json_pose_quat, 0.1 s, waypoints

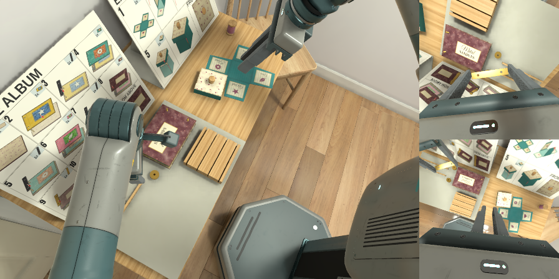R 518 -160 266, 34 6 -94, 26 -96 3, 20. L 634 117 96, 7 -15 -99, -57 80 -16, 109. Base. Camera 433 277 732, 11 -42 -90, -86 -50 13
{"right": {"position": [0.518, -0.160, 0.266], "rotation": [0.009, -0.975, -0.134, -0.175], "gripper": 0.020}, "left": {"position": [0.634, 0.117, 0.096], "rotation": [0.010, -0.303, 0.950, -0.082], "gripper": 0.109}, "base": [0.000, 0.000, 0.000]}

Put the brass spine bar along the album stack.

{"right": {"rotation": [0.012, -0.976, -0.132, -0.175]}, "left": {"position": [0.635, 0.052, 0.105], "rotation": [-0.032, -0.461, 0.878, -0.126], "gripper": 0.105}, "base": [0.000, -0.001, 0.000]}
